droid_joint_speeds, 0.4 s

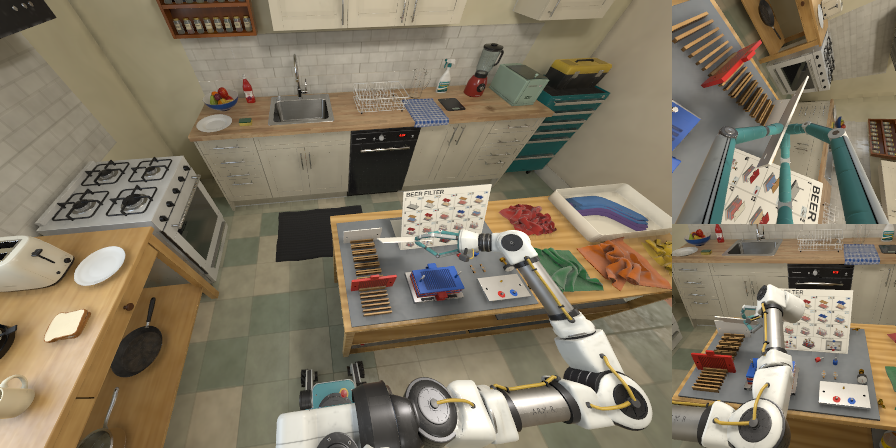R joints 77 97 -60 109 138 -61 -10, 525 -385 267, 47 71 -52, 76 -2 65, 1, tips 0 -7 199, 5 5 198, -4 5 198. Torso joints 338. Base. Camera 89 -21 996, 60 -6 -79, -11 -99 -1

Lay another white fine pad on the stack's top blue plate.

[0.35, 0.42, -0.74, -0.07, 0.67, 0.16, -1.40, 0.98, 0.000, 0.000, 0.000, 0.000, 0.000, 0.000, 0.000, 0.000, 0.000, 0.002, 0.000, 0.000, 0.000]
